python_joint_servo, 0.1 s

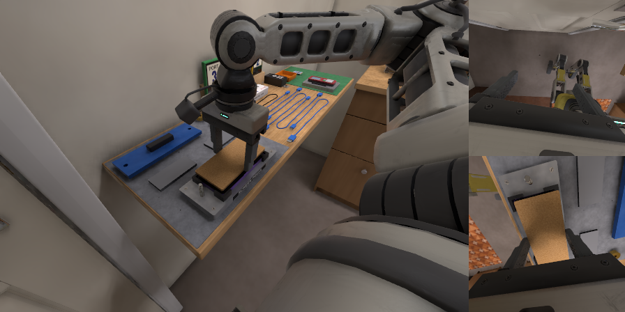R joints 129 67 -114 131 105 -89 -39, 327 -251 49, 6 -2 -100, 98 18 5, 71. L joints 10 118 36 122 141 -108 48, 230 290 222, 0 0 -100, 0 -100 0, 110. Torso joints 305. Base. Head -42 41. Camera 103 -56 304, 56 -50 -65, -67 -75 0
right.servo_j([2.246, 1.176, -1.993, 2.289, 1.837, -1.554, -0.689])
right.gripper.move(0.071)
left.servo_j([0.176, 2.053, 0.631, 2.131, 2.456, -1.890, 0.832])
left.gripper.move(0.110)
torso.move(0.305)
base.move(0.000, 0.000, 0.000)
head.move(-0.729, 0.712)

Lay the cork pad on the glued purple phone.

right.servo_j([2.242, 1.177, -1.994, 2.294, 1.832, -1.550, -0.684])
right.gripper.move(0.069)
